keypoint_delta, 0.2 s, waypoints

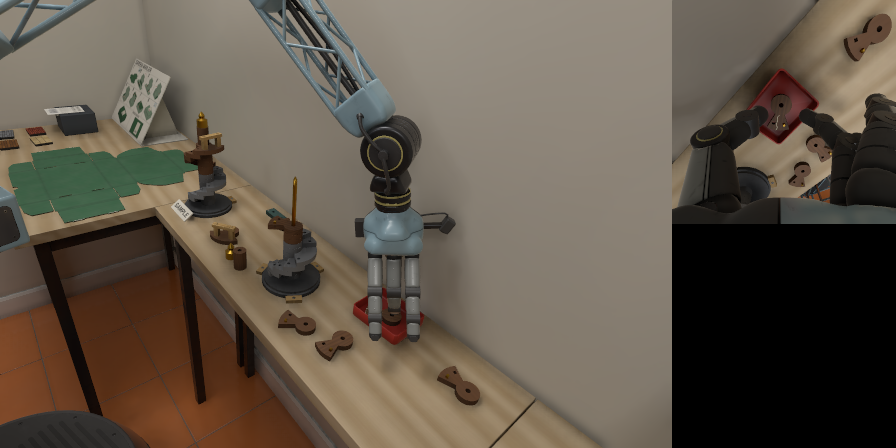R 150 480 592, 16 98 -7, -13 -5 -99, 42, tips 0 -34 176, 30 110 168, 0 32 178, -30 110 168. Camera 550, 4 50 86, 100 -9 0

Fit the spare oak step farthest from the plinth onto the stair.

R502491481496501502492500493t500499500i500513490m500500500r500513490
